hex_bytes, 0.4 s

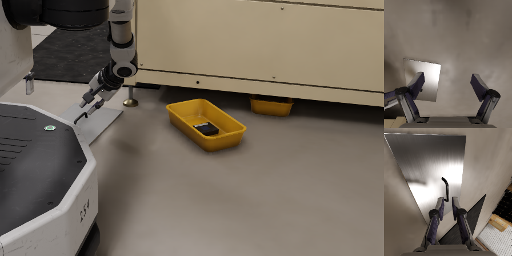R -267 652 1452, -52 77 37, -76 -61 21, 18. L -448 567 1331, 0 100 0, -99 0 14, 96. Camera 724, 2 44 90, 100 -5 0

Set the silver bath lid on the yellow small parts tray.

7FB8069A97F57FE810D088007FF800800800800000
